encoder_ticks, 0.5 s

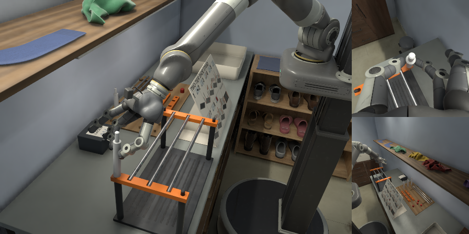R joints -49 53 4 75 15 10 61, 577 688 297, 37 60 -71, 86 -50 2, 22, tips 0 -24 175, 30 95 176, 0 21 178, -30 95 177. Torso joints 913. Base. Camera 262 1267 820, 22 -81 -54, -95 -30 5
1491,2646,2095,2902,2215,2161,2748,22,0,-24,175,30,95,176,0,21,178,-30,95,177,913,0,0,2048

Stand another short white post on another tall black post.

1544,2533,2136,3049,2225,2132,2730,38,0,-31,175,30,122,160,0,30,178,-30,119,161,913,0,0,2048
